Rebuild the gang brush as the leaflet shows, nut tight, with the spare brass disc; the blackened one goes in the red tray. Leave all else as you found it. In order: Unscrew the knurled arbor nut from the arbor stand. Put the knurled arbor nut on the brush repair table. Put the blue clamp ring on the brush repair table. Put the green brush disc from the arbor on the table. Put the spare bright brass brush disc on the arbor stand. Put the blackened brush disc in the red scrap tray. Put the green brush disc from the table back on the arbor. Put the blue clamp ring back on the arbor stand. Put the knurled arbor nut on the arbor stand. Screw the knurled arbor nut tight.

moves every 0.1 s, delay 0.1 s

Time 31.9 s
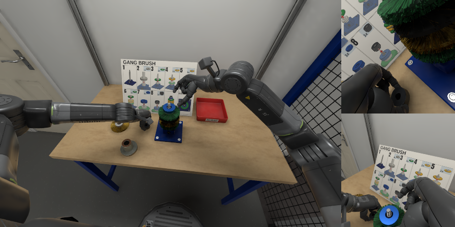C547 R504582350439579491477494597042t515507625i515585626m506543574r490540566l479539560e599583288 L467639358500600500464500407018t516476624i516431625m507455563r490457556l478458551e392559303 E507546

R483521507498493495500
R493523504498495496500
R500523501498497497500
R501521500
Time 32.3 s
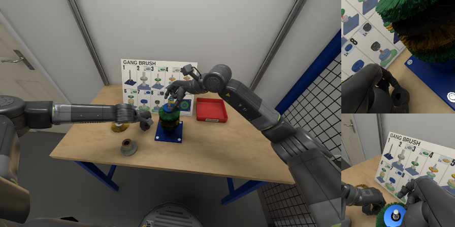C547 R498593353447582481467500594042t515507625i515585626m506543574r490540566l479539560e590584293 L467639358500600500464500407018t516477624i516432625m507455563r490457556l478458551e392560303 E507546

R501514499
R501506499
hold
R501499499
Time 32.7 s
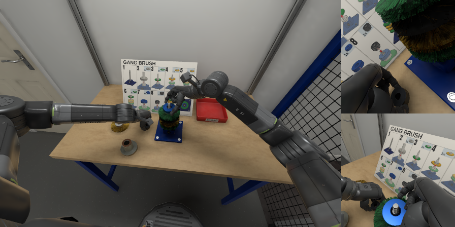C547 R498598353447583481467501594042t515507625i515585626m506543574r490540566l479539560e590586293 L467639358500600500465500407018t516477624i516432625m507455563r490457556l478458551e392560303 E507546

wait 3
R502498499
hold
R502498499
hold
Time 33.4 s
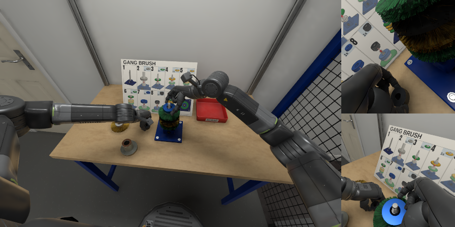C547 R499597353447583481467501594042t515507625i515585626m506543574r490540566l479539560e591585293 L467639358500600500465500407018t516477624i516432625m507455563r490457556l478458551e392560304 E507546

hold
Rt500502500i500498500
Rt500504500i500495500
Rt500504500
Rt500504500i500495500
Rt500503500i500495500
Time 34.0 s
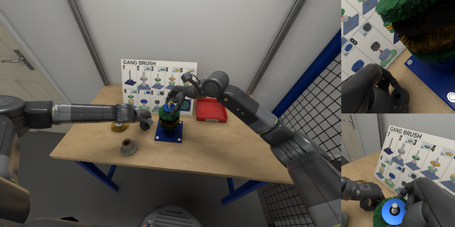C547 R499597353447583481467501594036t515511625i515581626m506543574r490540566l479539560e591585293 L467639358500600500465500407018t516477624i516432625m507455563r490457556l478458551e392560304 E507546

Rt500499500i500495500
Rt500502500i500497500
Rt500511499i501490499m500500498r500501498l500500498
Rt501520497i502482496m500500497r500500497
Rt501522497i502480496m500500497r500500497l501500497
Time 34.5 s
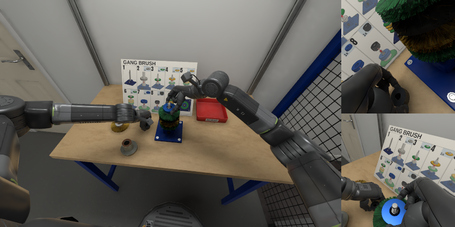C547 R499597353447583481467501594033t515512625i515577626m506544573r490540565l479539559e591585293 L467639358500600500465500407018t516477624i516432625m507455563r490457556l478458551e392560304 E507546

Rt501524496i502478495m500500497r500500497
Rm500500497r500500497l501501497
Rm500500497r500500497
Rm500500497r500500497l500500498
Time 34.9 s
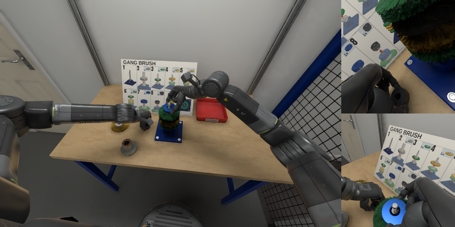C547 R499597353447583481467501594032t515513624i515576625m506544569r490540561l479540555e591585293 L467639358500600500465500407018t516477624i516432625m507455563r490457556l478458551e392560304 E507546

Rm500500497r500500497l500500498
R501498499
R501489498m500500497r500501498l500501498e499498501
R501477498e498493504
R501468499
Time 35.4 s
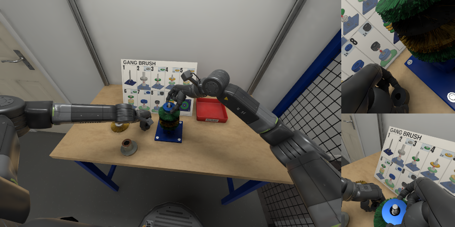C547 R499595353447582481467500595032t515513624i515576625m506544564r491541558l479540552e590585293 L467639358500600500465500407018t516477624i516432625m507455563r490457556l478458551e392560303 E507546

R502466499501502500500m500501499r499501499l500501499
R507477498500503500500
R514493496500504500500
R523508495500506500500r500502499
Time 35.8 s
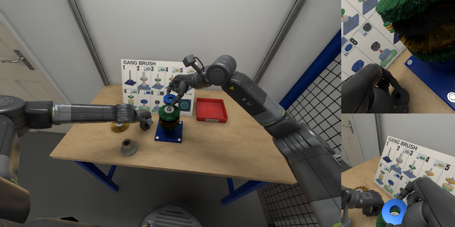C547 R501584352446583484471500596032t515513624i515576625m506545563r490542556l478541551e592580294 L467639358500600500464500407018t516477624i516432625m507455563r490457556l478458551e393560303 E507546

R531520493500507500500
R538528492500507501500
R542533491500508501500
R542537491500509500500
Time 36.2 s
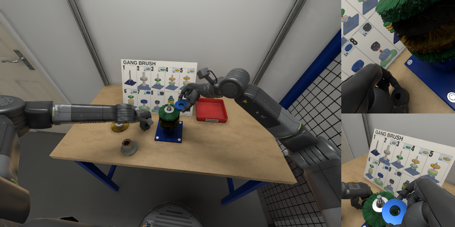C547 R514594350444582489480500598032t515513624i515576625m506545563r490543556l478541551e600584287 L467639358500600500465500407018t515477624i516432625m507455563r490457556l478458551e392560303 E507546

R538541492500509500500
R528546493500509500500
R519550494500510500500
R510553496500509499500e499525477
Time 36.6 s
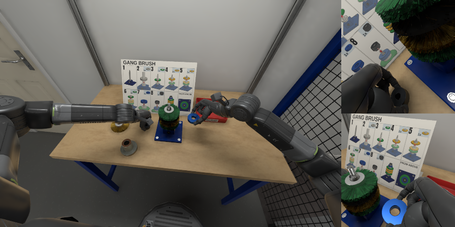C547 R528612348443582497494500600032t515513624i515576625m506545563r490543556l478541551e611592272 L467639359500600500465500406018t515476624i516432625m507455563r490457556l478458551e392560304 E507546

R504552498500509499500
R500543499500507500500
R500535499500506500500
R500525499
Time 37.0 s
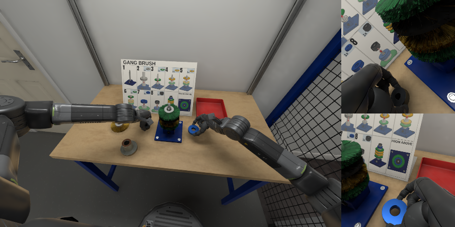C547 R530633347444582503506500600032t515513624i515576625m506545563r490543556l478541551e609601264 L467639358500600500465500406018t515476624i516432625m507455563r490457556l478458551e392560304 E507546

R500517498
R501508499
hold
R500499500
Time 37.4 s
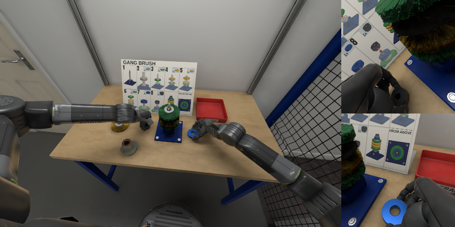C547 R530639347444583504508500600032t515513624i515576625m506545563r490543556l478541551e608605261 L467639359500600500465500406018t515476624i516432625m507455563r490457556l478458551e392560304 E507546

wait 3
R500499500
hold
R499499500
hold
R500499500
Lt503481495i502517496
Rt501513498i502488498
